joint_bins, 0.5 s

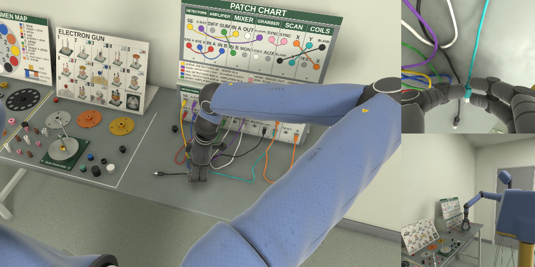R joints 98 35 -117 114 -58 2 -36, 646 -97 881, -7 17 -98, -92 -39 0, 5, tips 0 -16 159, 15 10 160, -15 13 161. Torso joints 754. Base. Camera 24 -310 1843, 63 19 -75, 29 -96 0

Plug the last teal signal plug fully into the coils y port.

149 147 145 143 113 137 230 0 128 128 128 128 128 128 128 128 128 126 128 128 128
